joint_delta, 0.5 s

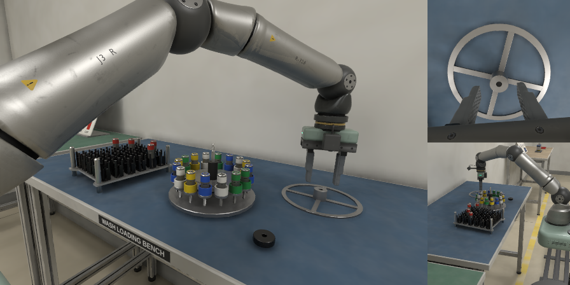R joints 4 48 -35 67 26 73 -55, 636 -240 56, 0 0 -100, 31 -95 0, 51. Torso joints 436. Camera 63 -293 243, 82 53 -21, 55 -84 3

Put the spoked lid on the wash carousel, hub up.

R494522496524520461486500
